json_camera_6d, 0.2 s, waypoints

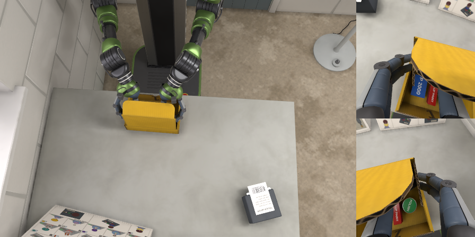R -212 -16 1346, -17 86 48, -97 -23 8, 0, tips 0 -4 140, 12 9 144, -12 12 144. L -18 -3 1340, 8 87 48, -99 10 -2, 0, tips 0 4 139, 12 -12 145, -12 -11 144. Base. Camera 1435, -1 -31 -95
{"right": {"position": [-0.212, -0.016, 1.346], "rotation": [-0.178, 0.455, -0.873, -0.969, -0.233, 0.076], "gripper": 0.000, "thumb": [0.000, -0.004, 0.140], "index": [0.012, 0.009, 0.144], "middle": [-0.012, 0.012, 0.144]}, "left": {"position": [-0.018, -0.003, 1.340], "rotation": [0.062, 0.474, -0.878, -0.995, 0.100, -0.017], "gripper": 0.000, "thumb": [0.000, 0.004, 0.139], "index": [0.012, -0.012, 0.145], "middle": [-0.012, -0.011, 0.144]}, "base": [0.000, 0.000, 0.000]}

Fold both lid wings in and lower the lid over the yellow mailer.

{"right": {"position": [-0.210, -0.018, 1.345], "rotation": [-0.056, 0.456, -0.888, -0.997, -0.068, 0.028], "gripper": 0.000, "thumb": [0.000, 0.008, 0.134], "index": [0.012, -0.008, 0.136], "middle": [-0.012, -0.001, 0.139]}, "left": {"position": [-0.018, -0.005, 1.339], "rotation": [-0.057, 0.459, -0.887, -0.997, -0.069, 0.028], "gripper": 0.000, "thumb": [0.000, -0.007, 0.134], "index": [0.012, 0.006, 0.137], "middle": [-0.012, 0.003, 0.138]}, "base": [0.000, 0.000, 0.000]}
